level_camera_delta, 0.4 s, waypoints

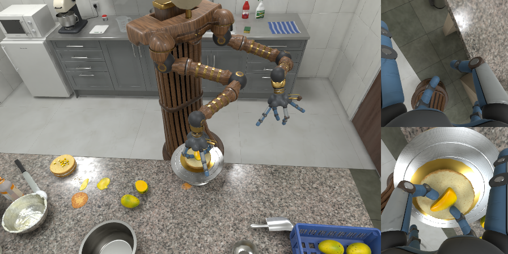R -10 1112 882, 0 100 0, -95 0 -32, 43, tips 0 -31 163, 143 0 160, 0 31 163, -137 0 165. L 494 1060 1094, 17 94 -30, 21 -34 -92, 46, tips 0 33 179, 146 0 158, 0 -33 179, -146 0 158. Camera 2132, -3 71 71, 100 5 0

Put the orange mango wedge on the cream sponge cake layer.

R500470505500499500511t500494506i503500498m500508507r492500493 L500500500500500500499t500500500i500500500m500500500r500500500
